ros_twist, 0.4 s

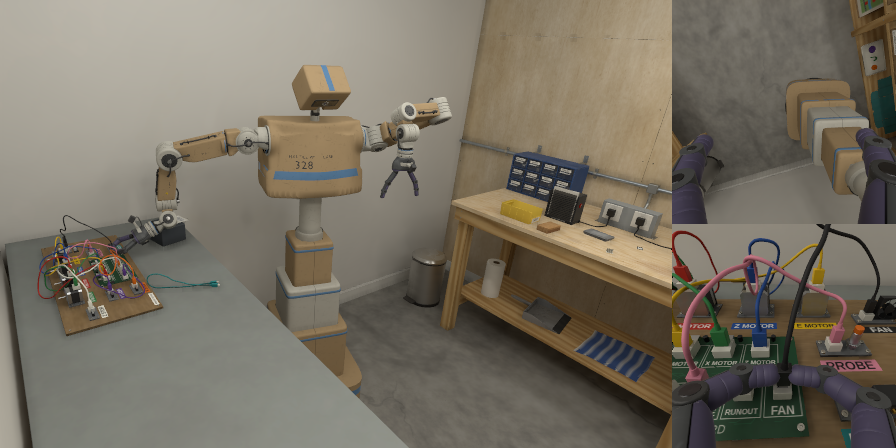R 68 -802 45, 22 -90 -38, -97 -23 -1, 6, tips 0 -11 129, 0 11 130. L 313 262 295, 0 0 -100, 0 -100 0, 126, tips 0 75 146, 0 -74 147. Base. Camera 1724 -553 814, -86 34 -38, 34 94 6

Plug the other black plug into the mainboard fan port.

right_twist: {linear: {x: 0.001, y: 0.001, z: -0.007}, angular: {x: 0.05, y: 0.03, z: 0.00}}
right_gripper: {position: 0.000}
right_thumb: {thumb_x: 0.000, thumb_y: 0.000, thumb_z: 0.000}
right_index: {index_x: 0.000, index_y: 0.000, index_z: 0.000}
left_twist: {linear: {x: 0.000, y: 0.002, z: 0.000}, angular: {x: 0.00, y: 0.00, z: 0.00}}
left_gripper: {position: 0.126}
left_thumb: {thumb_x: 0.000, thumb_y: 0.000, thumb_z: 0.000}
left_index: {index_x: 0.000, index_y: 0.000, index_z: 0.000}
cmd_vel: {linear: {x: 0.000, y: 0.000}, angular: {z: 0.000}}
